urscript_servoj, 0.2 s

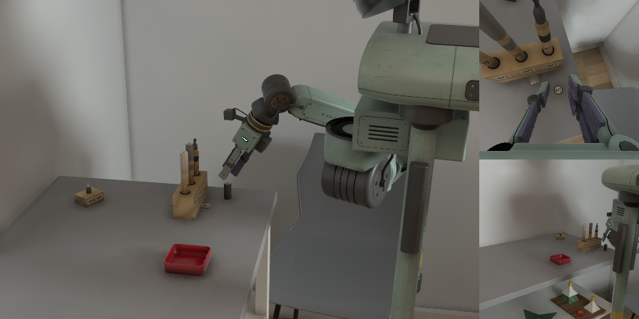R joints 109 81 -67 140 -97 87 36, 566 -218 80, 50 -7 -86, -13 -99 0, 34. Torso joints 619. Base. Camera 65 1334 781, 27 -88 -38, -96 -29 0
servoj([1.8954, 1.4102, -1.1731, 2.4481, -1.6916, 1.5235, 0.6338])
rq_move(184)
set_torso([0.619])
set_base([0.000, 0.000, 0.0000])

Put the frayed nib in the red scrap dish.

servoj([1.7869, 1.5533, -1.0509, 2.3070, -1.4879, 1.6276, 0.6550])
set_base([0.000, 0.000, -0.0001])
